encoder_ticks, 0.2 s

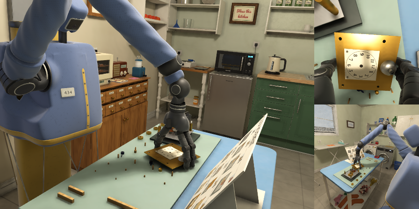R joints 136 6 -139 109 -37 31 -160, 710 15 28, 1 -1 -100, 97 -23 1, 152, tips 0 -90 176, 15 86 178, -15 85 178. Torso joints 454. Base. Camera 1141 -782 472, -53 81 -26, 82 57 8
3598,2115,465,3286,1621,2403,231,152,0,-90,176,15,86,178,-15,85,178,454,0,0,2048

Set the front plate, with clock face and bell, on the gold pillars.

3599,2115,465,3288,1621,2401,232,137,0,-68,183,15,71,183,-15,72,183,454,0,0,2048
